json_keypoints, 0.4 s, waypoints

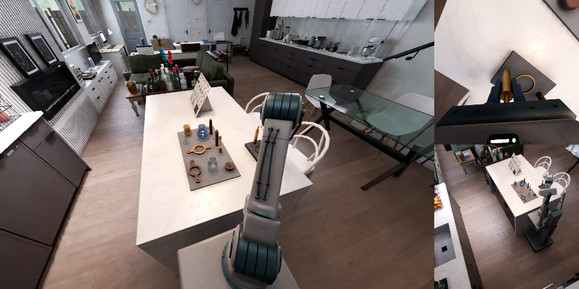R 497 -379 110, 0 0 -100, 73 68 0, 22. Base. Head -19 42. Camera 2 123 713, 70 -24 -67, -32 -95 0
{"arm": {"points": [497.1, -379.2, 230.4, 481.7, -393.2, 110.4, 512.1, -365.0, 110.3]}, "base": [0.0, 0.0, 0.000], "head": [-0.329, 0.740]}

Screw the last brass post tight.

{"arm": {"points": [498.0, -378.2, 234.2, 488.2, -377.8, 114.2, 508.1, -380.9, 114.2]}}
